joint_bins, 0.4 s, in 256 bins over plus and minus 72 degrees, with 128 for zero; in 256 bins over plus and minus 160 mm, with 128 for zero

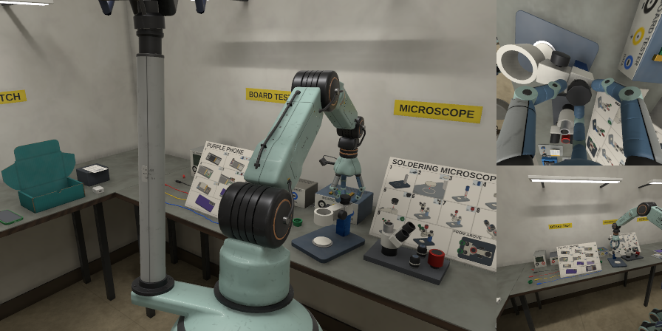R joints 12 42 72 2 58 31, 587 -127 163, 0 0 -100, 72 -70 0, 44, tips 0 -30 147, 26 15 147, -26 15 147. Torso joints 270. Base. Camera -697 -218 686, 90 31 -31, 33 -95 -1

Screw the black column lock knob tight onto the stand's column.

128 128 128 128 128 37 79 128 128 128 128 128 128 128 128 128 128 128 128 128
